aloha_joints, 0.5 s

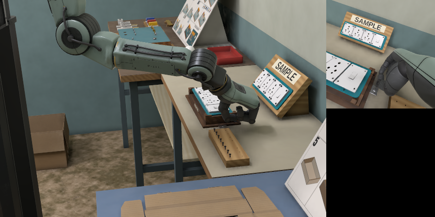R joints 7 5 77 34 -56 -27, 583 72 18, -8 33 -94, 97 23 0, 0, tips 22 46 128, 25 63 130, 8 53 84, -14 50 75. Torso joints 794. Base. Camera 528 -1388 619, -10 93 -36, 99 9 -4
[0.126, 0.093, 1.351, 0.601, -0.977, -0.465, 0.00, 0.022, 0.046, 0.128, 0.025, 0.063, 0.130, 0.008, 0.053, 0.084, -0.014, 0.050, 0.075, 0.794, 0.000, 0.000, 0.000]

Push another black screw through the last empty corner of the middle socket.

[0.106, 0.102, 1.320, 0.623, -0.958, -0.457, 0.08, 0.022, 0.036, 0.128, 0.023, 0.076, 0.130, 0.008, 0.052, 0.088, -0.014, 0.048, 0.080, 0.794, 0.000, 0.000, 0.000]
